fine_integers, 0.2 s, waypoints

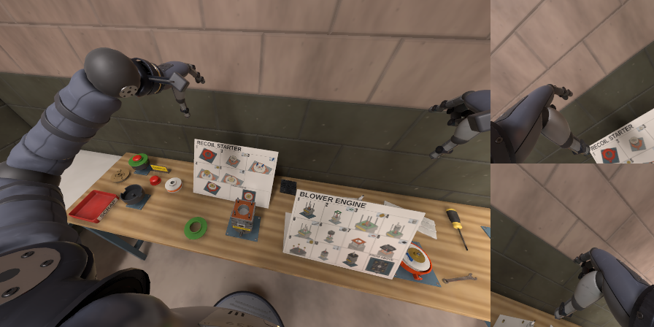R 538 -302 1414, 50 0 -87, 87 0 50, 70, tips 15 -13 123, 15 101 125, 6 43 74, -10 40 66, -22 39 59. L 541 297 1414, 50 0 -87, -87 0 -50, 96, tips 15 12 123, 24 -106 124, 7 -107 125, -10 -40 66, -21 -39 60. Base. Camera 128 22 1626, 66 19 -72, 27 -96 0
53763,-30233,141414,19255,19315,5127,6968,1456,-1257,12263,1510,10106,12515,615,4315,7402,-1020,4030,6611,-2182,3882,5931,54083,29712,141380,-19246,19333,-5169,9600,1497,1191,12252,2384,-10583,12413,658,-10658,12522,-980,-3994,6645,-2134,-3903,5972,0,0,0

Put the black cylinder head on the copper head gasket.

53725,-30194,141433,19253,19309,5115,6970,1460,-1259,12262,1512,10527,12327,617,4307,7402,-1028,4041,6534,-2154,3880,5930,54038,29745,141392,-19242,19328,-5183,9554,1503,1198,12250,2302,-10603,12405,664,-10663,12517,-1010,-3991,6636,-2118,-3904,5969,1,0,-1107
